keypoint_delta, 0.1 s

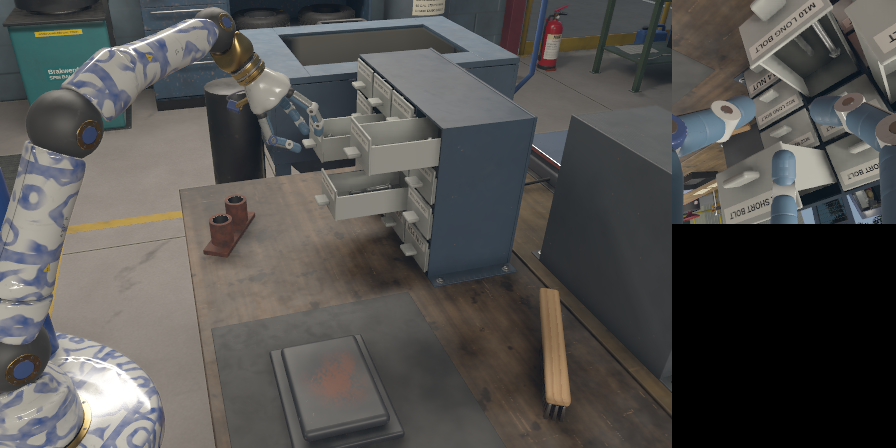R -58 458 1055, 59 80 9, 62 -52 59, 42, tips 0 -30 147, 25 14 146, -25 14 147. Camera 729, 0 53 85, 100 0 0

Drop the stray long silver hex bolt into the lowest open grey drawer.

R455487487484513483516488514t500489500i512507500m489507500
